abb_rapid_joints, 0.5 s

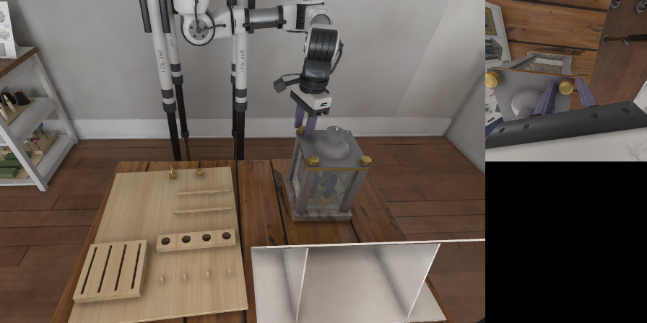R joints -96 95 85 113 84 93 56, 589 291 224, 0 0 -100, -95 -30 0, 40. Torso joints 672. Base. Camera 1183 65 646, -74 8 -67, 8 100 3
MoveAbsJ [-96.3,94.5,84.7,112.6,83.9,93.3,55.7], vmax, fine, tool0;
g_MoveTo 39.9;
Set_torso [671.8];
Set_base [0.0,0.0,0.0];

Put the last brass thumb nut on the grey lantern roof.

MoveAbsJ [-95.9,96.0,81.1,113.2,81.0,96.0,54.3], vmax, fine, tool0;
g_MoveTo 42.9;
Set_torso [673.1];
Set_base [0.0,-0.1,0.0];
